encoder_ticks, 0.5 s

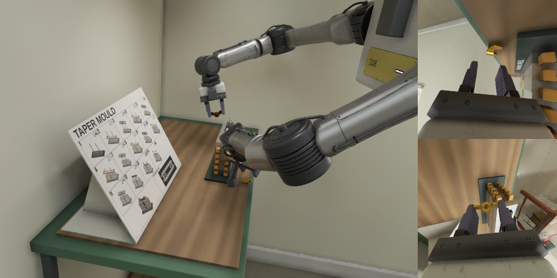R joints 61 62 -81 93 87 -85 -59, 454 -402 171, -27 7 -96, -96 1 27, 41. L joints 53 2 -98 76 93 -52 114, 339 -170 62, -41 -49 -77, 77 -64 0, 38. Torso joints 470. Base. Camera 532 766 542, -5 -92 -38, -100 2 8
2741,2756,1127,3103,3040,1079,1373,41,2656,2070,934,2908,3110,1459,3341,38,470,0,0,2048

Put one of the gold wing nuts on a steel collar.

2811,2676,1051,3107,2960,865,1751,28,2656,2070,934,2909,3110,1459,3342,38,470,0,0,2048
